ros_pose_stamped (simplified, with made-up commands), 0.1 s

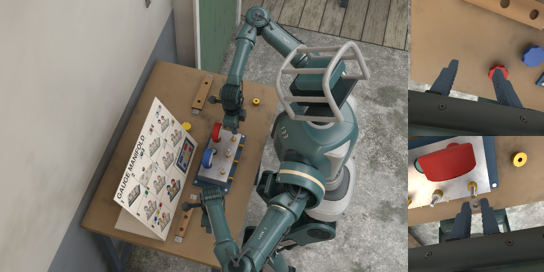R 309 -78 123, -12 0 -99, 1 -100 0, 17. L 295 285 62, 0 0 -100, 8 -100 0, 56. Base. Camera 80 984 1784, 17 -51 -85, -95 -30 -1
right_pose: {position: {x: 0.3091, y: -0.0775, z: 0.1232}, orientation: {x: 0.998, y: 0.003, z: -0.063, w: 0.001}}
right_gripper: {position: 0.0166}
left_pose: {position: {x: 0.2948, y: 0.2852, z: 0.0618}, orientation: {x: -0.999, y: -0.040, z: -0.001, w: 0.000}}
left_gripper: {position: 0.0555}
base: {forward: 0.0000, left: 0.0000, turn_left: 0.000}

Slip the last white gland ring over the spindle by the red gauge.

right_pose: {position: {x: 0.3112, y: -0.0737, z: 0.1122}, orientation: {x: 0.998, y: 0.003, z: -0.061, w: -0.001}}
right_gripper: {position: 0.0000}
left_pose: {position: {x: 0.2950, y: 0.2848, z: 0.0618}, orientation: {x: -0.999, y: -0.040, z: -0.001, w: 0.000}}
base: {forward: -0.0001, left: 0.0001, turn_left: 0.000}
